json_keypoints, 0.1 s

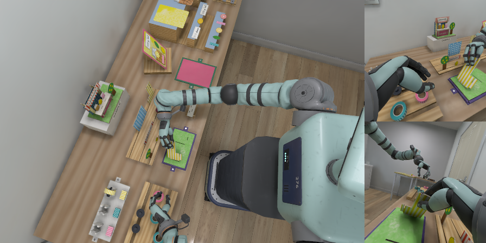R 483 -63 914, -45 60 -67, 30 80 52, 0, tips 13 33 104, 18 44 105, 3 46 105. L 477 144 965, -9 -64 -77, -99 15 0, 15, tips 12 -26 105, 18 -53 105, 4 -53 105. Base. Camera 415 85 1809, 4 -28 -96, -99 -15 0
{"right": {"points": [537.5, -134.0, 994.3, 480.4, -70.5, 909.3, 486.4, -54.5, 919.6], "thumb": [12.6, 33.0, 104.3], "index": [17.6, 43.9, 105.5], "middle": [3.3, 45.8, 105.0]}, "left": {"points": [488.2, 220.6, 1057.3, 459.5, 146.8, 965.4, 494.2, 141.7, 965.4], "thumb": [12.3, -25.5, 104.8], "index": [17.8, -52.9, 105.1], "middle": [3.5, -53.5, 105.2]}, "base": [0.0, 0.0, 0.000]}

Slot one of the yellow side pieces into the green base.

{"right": {"points": [539.9, -117.6, 1004.2, 481.2, -63.7, 913.9, 487.3, -46.6, 922.3], "thumb": [13.1, 37.0, 103.1], "index": [17.9, 41.2, 104.6], "middle": [3.4, 44.4, 104.0]}, "left": {"points": [488.3, 220.4, 1057.3, 459.5, 146.7, 965.4, 494.3, 141.6, 965.4], "thumb": [12.3, -25.2, 104.9], "index": [17.7, -53.0, 105.1], "middle": [3.6, -53.6, 105.2]}, "base": [-0.1, -0.1, 0.000]}
